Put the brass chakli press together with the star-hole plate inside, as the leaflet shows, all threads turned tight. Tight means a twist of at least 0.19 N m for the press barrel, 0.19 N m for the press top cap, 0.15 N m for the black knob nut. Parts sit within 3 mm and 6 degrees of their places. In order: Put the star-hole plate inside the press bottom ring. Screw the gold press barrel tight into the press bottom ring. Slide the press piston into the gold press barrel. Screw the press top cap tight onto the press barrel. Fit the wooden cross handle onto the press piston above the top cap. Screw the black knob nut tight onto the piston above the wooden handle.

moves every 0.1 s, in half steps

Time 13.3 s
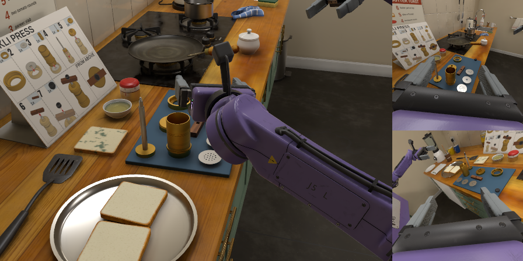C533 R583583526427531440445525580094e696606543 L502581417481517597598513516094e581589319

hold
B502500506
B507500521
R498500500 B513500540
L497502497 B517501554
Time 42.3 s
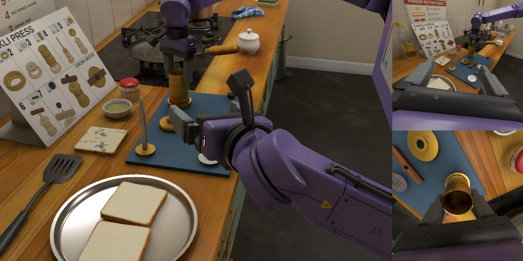C533 R484629519500600500426500567058e564554536 L500581392462517591593513536094e597589312

R500504502500636500500
R498504502500636500500
R498504502500636500500
R500504502500636500500e497494493
R500504502500636500500
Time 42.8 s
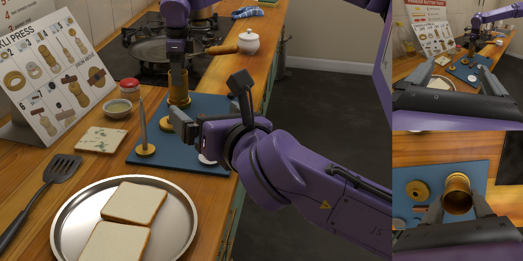C533 R484629519500600500523500597058e564553535 L500581392462517591593513536094e597589312

R500504502500636500500
R502504500500636500500
R502504502500636500500
R502504502500636500500
R502504502500636500500
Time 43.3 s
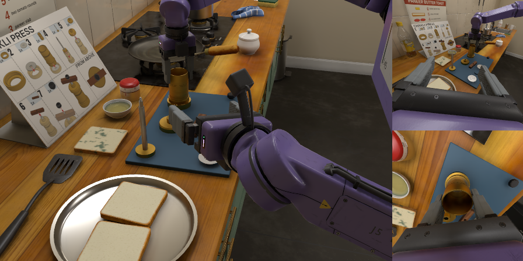C533 R484629519500600500596500528058e564552534 L500581392462517591593513536094e597590312

R502504500500636500500
R502504500500636500500
R502504498500636500500e498490491
R502504498500636500500
R502504498500636498500
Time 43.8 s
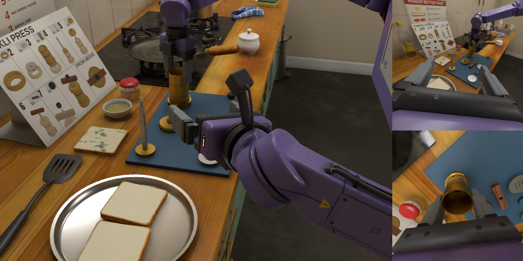C533 R484629520499600500578501437058e564551533 L500581392463517591593513536094e597589312

R502502498498636498500
R500500498498628500500
R500500498500588500500
R500500500500544500500
hold
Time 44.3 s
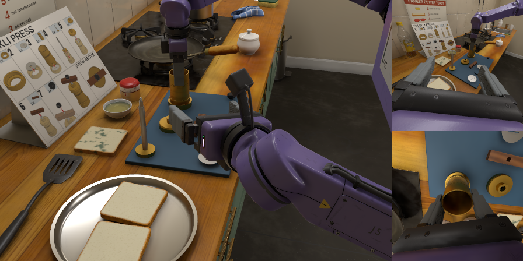C533 R484629519500600500508500400058e564550532 L500581392462517591593513536094e597589312

hold
hold
R500500500500500500511
hold
hold
hold
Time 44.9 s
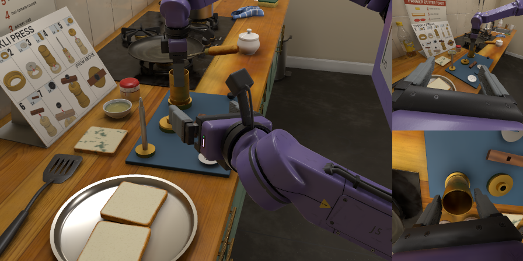C533 R484629519500600500507500400069e564550532 L500581392462517591593513536094e597589312

R500498500500492500500
R500498500500452500500
R500500500500408500500
R500500500500376500500
R500500500500366500500
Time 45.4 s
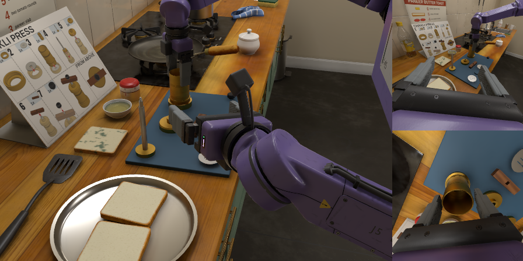C533 R484629519500600500550500414069e564551533 L500581392462517591593513536094e597589312

R500500500500364500500
R502500500500364500500
R502500500500364500500
R500500500500364500500
R500500500500364500500
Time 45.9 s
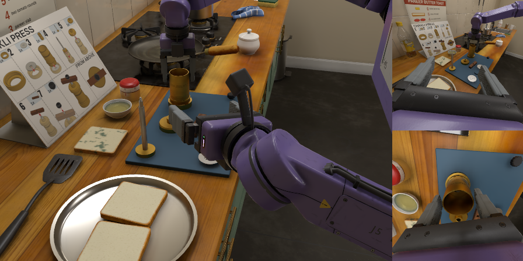C533 R484629519500600500599500513069e564552534 L500581392462517591593513536094e597589312

R500500500500364500500
R500500500500364500500
R500500500500364500500
R500500502500364502500
R500500500500364502500e502498502
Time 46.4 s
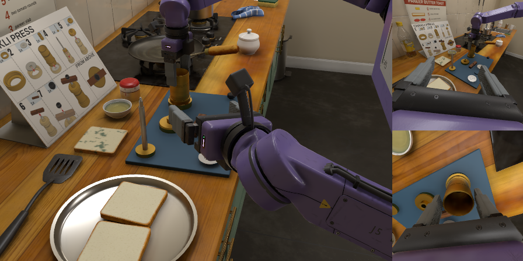C533 R484629519500600500537500593069e564553535 L500581392462517591593513536094e597589312

R500500500500364500500
R500500500500364500500
R500498500500364500500
R500500500500364500500
R500500500500364500500
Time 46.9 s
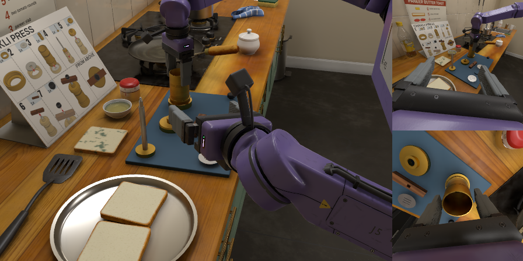C533 R484629519500600500437500577069e564553535 L500581392462517591593513536094e597590312

R500500500500364500500
R500500500500364500500
R502500500500372500500
R502500500500412500500
R500500500500456500460
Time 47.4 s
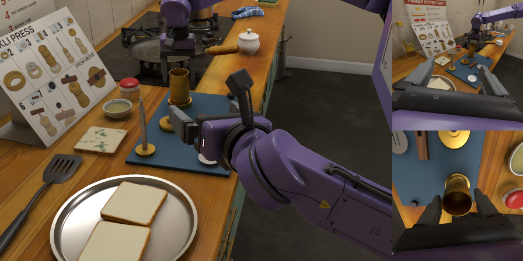C533 R484629519500600500400500501069e564554536 L500581392462517591593513536094e597590312

R500500500500488500460
R500500500500498500490
R500500500500500500490
R500500500500508500490
R500500500500548500500
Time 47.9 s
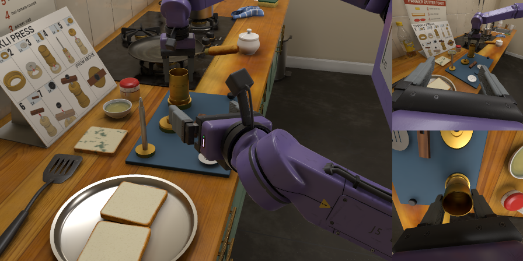C533 R484629519500600500400500499057e564554536 L500581392462517591593513536094e597590312

R500502500500594500500
R500504500500626500500e497494493
R500504500498636500500
R500504500498638500500
R500504500500640500500
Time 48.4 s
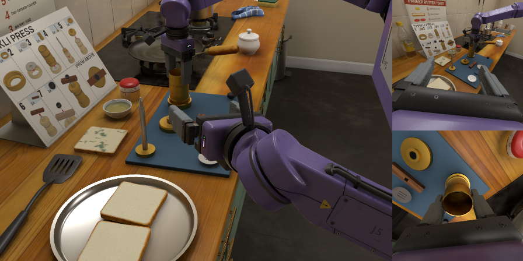C533 R484629519500600500443500582057e564553535 L500581392462517591593513536094e597589312

R500504500500638500500
R500504500498638500500
R500504498498638500500
R500504498498638500500
R500504498498638500500
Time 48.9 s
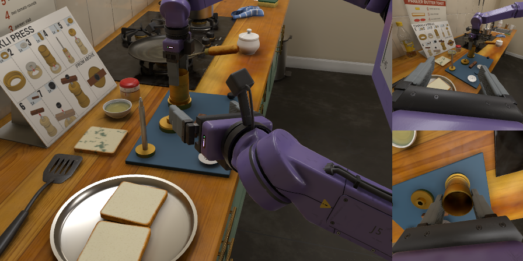C533 R484629520500600500546500589057e564553535 L500581392462517591593513536094e597589312

R500506498500638500500
R500510498500638500500e499496494
R500514498500638500500
R500518498500638500500
R500522498500638500500
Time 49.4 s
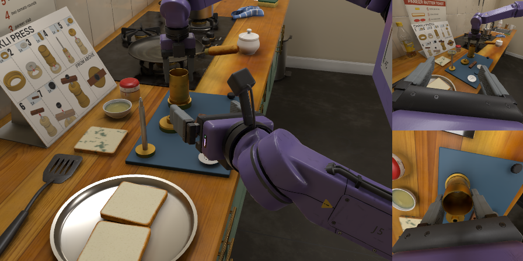C533 R484629520500600500600500501057e564552534 L500581392462517591593513536094e597589312

R500524498500638500500
R500524498500638500500
R498524498498638500500
R498524498498630500500
R498524498498590500500
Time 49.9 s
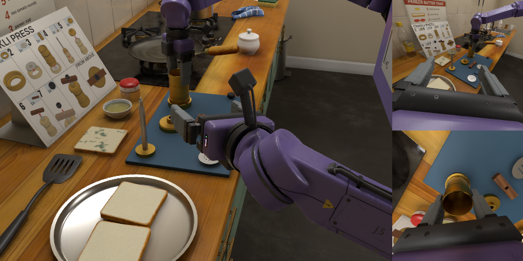C533 R484629519499600500551500414057e563552533 L501581392462517591593513536094e597589312

R498524498500546500500
R500524500500514498500
hold
hold
R498510500
R498498500500500498513
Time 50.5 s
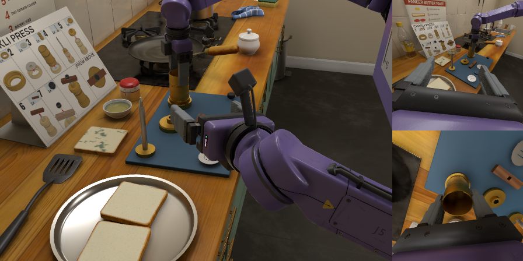C533 R484629519499600500541500409057e564551533 L501581392462517591592513536094e597589312

R498494500
hold
hold
R504494499500498500500
R502482500500488500500
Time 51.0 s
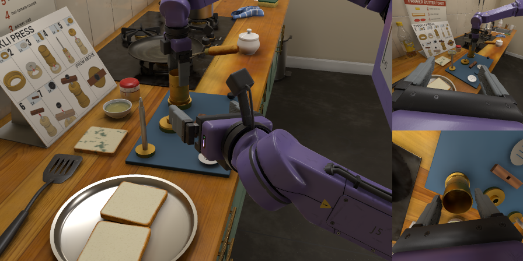C533 R484628519500600500541500409070e564551533 L500581392462517591593513536094e597589312

R498466498500474502500
R493448478501448506500
R490440453502426511500e507464487
R487446430503406515500
R485458419507396516492
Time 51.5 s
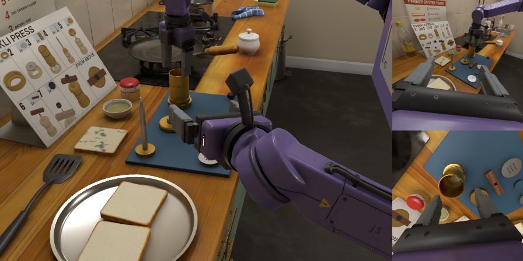C533 R483618512494600500575504434070e565545532 L500581392463517591593513536094e597589312

R484470417508392518500
R481474418512390519486
R482480422516390522500
R484482423520390521491
R485484421522390521500
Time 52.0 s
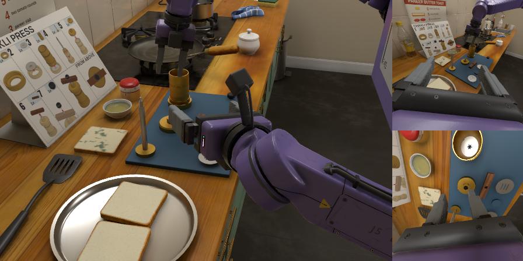C533 R479612494480598499597520515045e565542528 L500581392463517591593513536094e597589312

R483484420526390522495
R481486420528392523500
R481486418532394523500
R482488414536398522500
R483490410538402523500
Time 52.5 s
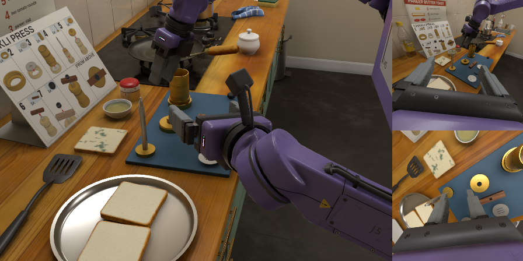C533 R474609476464593498548520586040e563541521 L500581392462517591593513536094e597589312

R481490412535414520500e490496444
R483494420531428517500e491500447
R485496437522450513500
R488500454516466510500
R493500474
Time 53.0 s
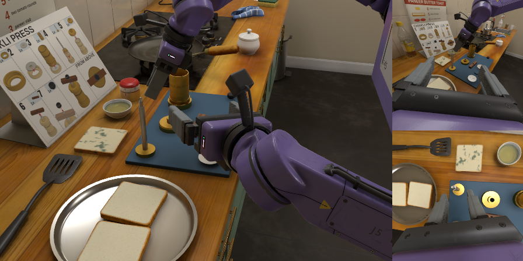C533 R471608460455589497499502600040e561541511 L500581392462517591593513536094e597590312

hold
hold
R500500502
hold
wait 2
R494510501500498500500
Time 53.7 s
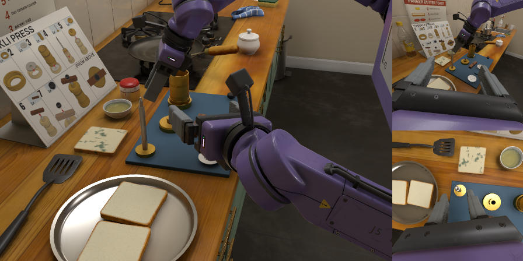C533 R470608458454589497494500600040e561542509 L500581392462517591593513536094e597590312

R488522499
R482536498
R478542499
R478544499
R478542499
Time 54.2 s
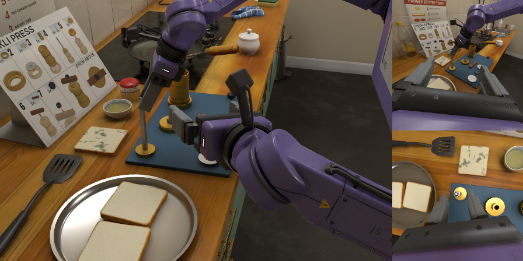C533 R466615457454589497493500600040e558548507 L500581392462517591593513536094e597590312

R482536498
R486530499
R492518500
hold
hold
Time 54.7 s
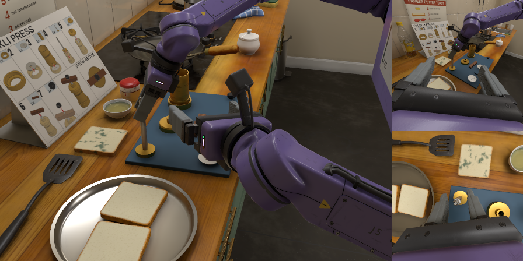C533 R463621457454589497493500600040e556553505 L500581392462517591593513536094e597590312

R500500500500500500460
hold
hold
hold
hold
hold
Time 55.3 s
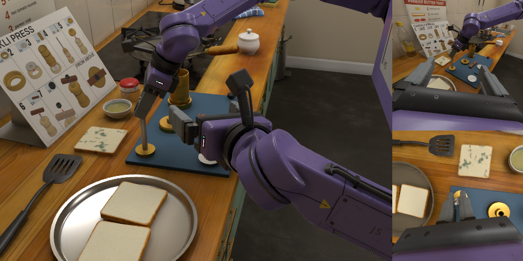C533 R463621457454589497493500600013e556553504 L500581392462517591593513536094e597590312

R500482500
R501460504498504500500
R507428526498510500500
R517408551498514500500
R527404584500518500500
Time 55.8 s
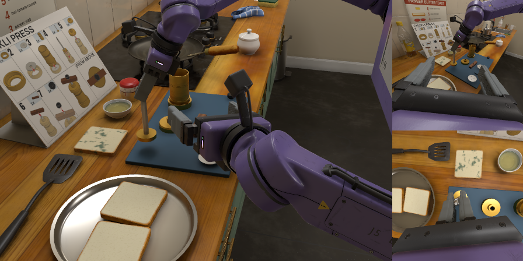C533 R465609463454589499499501600013e558547508 L500581392463517591593513536094e597590312

R534414604500522500500
R537428621500526500500
R538440625500528500500e549442576
R539448629500528500500e552450573
R541456632500528500500e554456569
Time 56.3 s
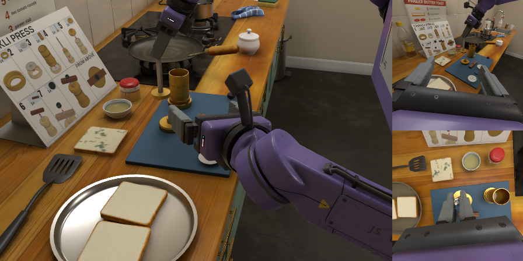C533 R473595489455589508519501598013e568533524 L500581392463517591593513536094e597590312

R542462634502526500500
R543468632502524500500
R539480621502520500500
R533490603500516500500
R522504575500510500500
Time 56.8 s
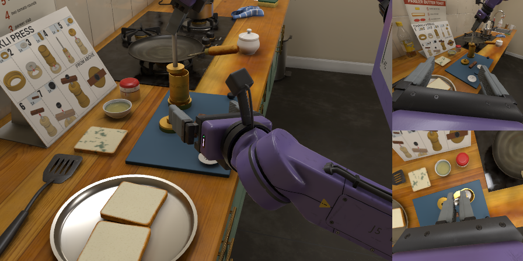C533 R481590514457589515534500594013e580528539 L500581393463517591593513536094e597590312

R514512546500506500500
R508514520
hold
hold
hold
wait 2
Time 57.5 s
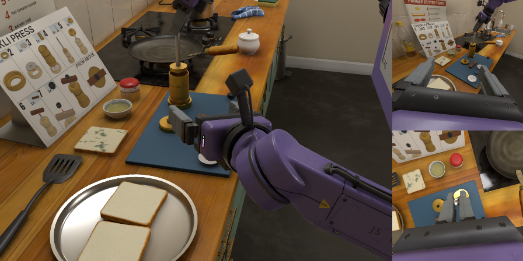C533 R483592520457589517536500593013e583529543 L500581392462517591593513536094e597590312

R502500500
R502504500
R502510500
R502512498
R502514498
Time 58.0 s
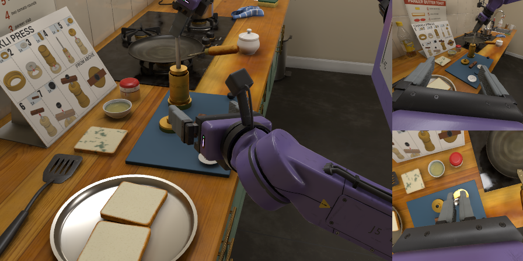C533 R483595520457589517536500593013e582529543 L500581392462517591593513536094e597590312

R500514498
R500510500
R500504500500502500500
R502498500
hold
hold
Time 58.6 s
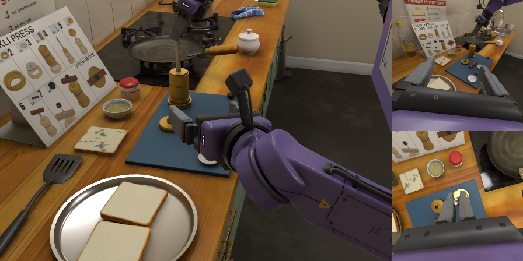C533 R483597520457589517537500593013e582530543 L500581392462517591593513536094e597590312

hold
hold
R502496500
hold
hold
R502496498
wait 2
R502516500
R502536500
R502562500
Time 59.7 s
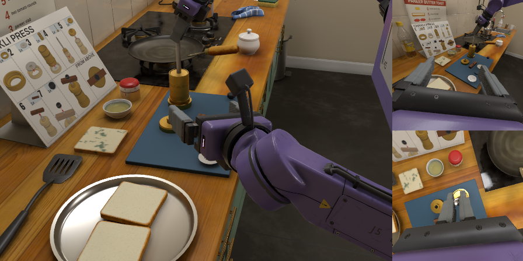C533 R483599520457589517537500593013e581531543 L500581392462517591593513536094e597590312

R500574500
R502578500
R502570498
R502552498
R502538498
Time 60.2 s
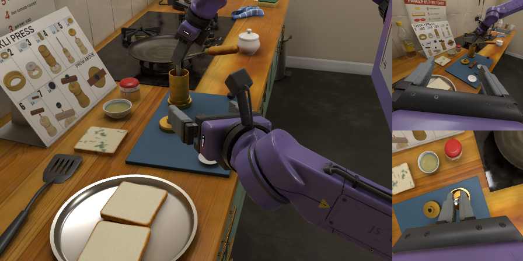C533 R483615520457589517537500593013e577536544 L500581392462517591593513536094e597590312

R502526498
R502518500
R502510500
R502506500500500500517
hold
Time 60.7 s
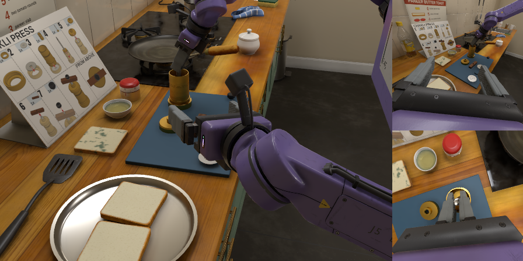C533 R483620520457589517537500593013e576538544 L500581392462517591593513536094e597590312

hold
R500500500
hold
hold
hold
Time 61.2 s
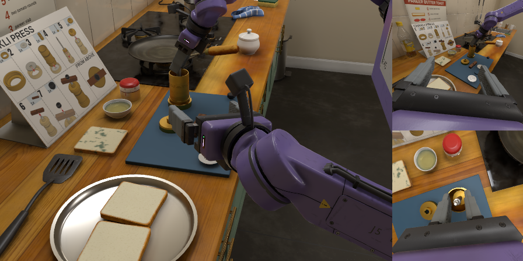C533 R483620520457589517537500593030e576538544 L500581392462517591593513536094e597590312

R507484497502494498500
R511464494505488497500
R520436484508476490500
R525422469512464482503
R518448438513450470500
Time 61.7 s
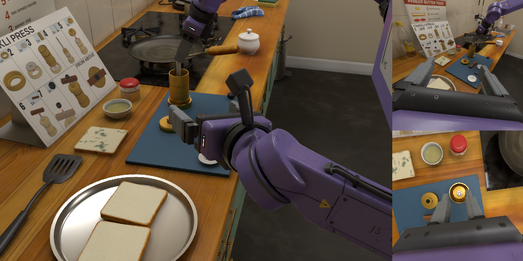C533 R486609516461591515520492598033e579534544 L500581392463517591593513536094e597590312

R505492413512440464508
R488542405507436459500
R481572412505432458503
R476588421500432461500
R479592430498434465500
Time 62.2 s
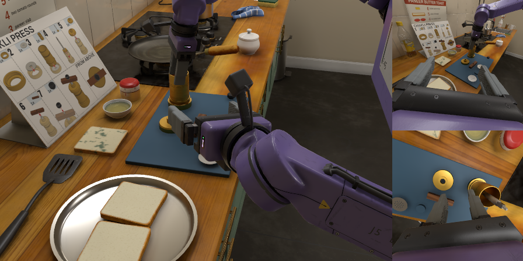C533 R483620497486599506467490594044e566541530 L500581392462517591593513536094e597590312

R482586441494446472500
R484578451495456478500
R486562468495470487500
R492546482496482491500
R495526493499492496500
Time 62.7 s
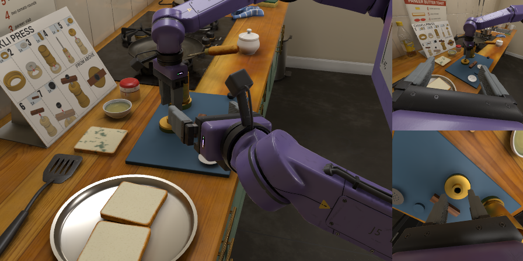C533 R480635488500600500442500582044e557558517 L500581392462517591593513536094e597590312

hold
R500502500
R502500502500500502500
hold
hold
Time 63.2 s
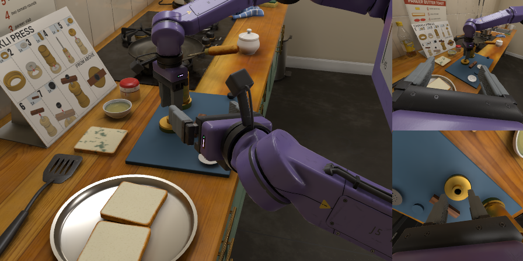C533 R480636488500600500442500581044e556559517 L500581392462517591593513536094e597590312

hold
hold
hold
R498510500
R498522500
R500534500
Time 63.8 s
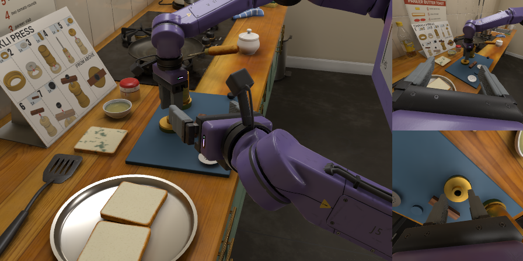C533 R480638488500600500442500581044e556560516 L500581392462517591593513536094e597590312

R500540500
R500536500
R500530500
R500516500
hold
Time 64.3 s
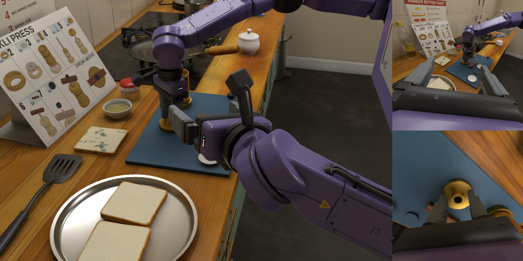C533 R480645488500600500442500581044e555564516 L500581392462517591593513536094e597590312

hold
R500500500500500500460
R500500500500500500460
R500500500500500498471
hold
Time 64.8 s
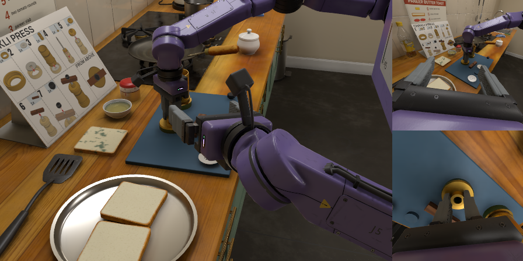C533 R480645488500600500442500581027e555564515 L500581392462517591593513536094e597590312

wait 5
R500502502
hold
hold
hold
R500484502500490500500
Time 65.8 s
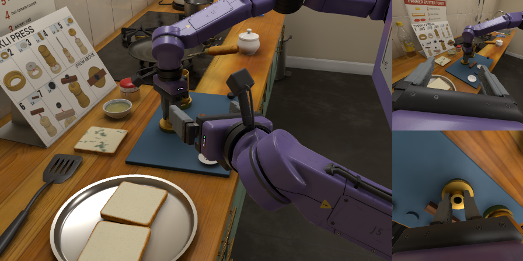C533 R480645488500600500442500581027e555565515 L500581392462517591593513536094e597590312

R500462502500478500500
R500426502500456500500
R501400504500436500500
R502384509500418500500
R503382515498406500500
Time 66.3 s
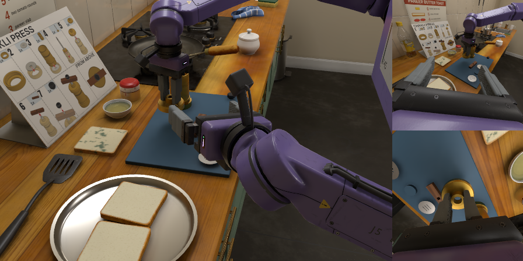C533 R480627489500600501412500548027e557556517 L500581392463517591593513536094e597590312

R505388524498398500500
R505394532500392500500
R507402544500392500500
R507408559500392500500e522456521
R512424576500396498500e526464532
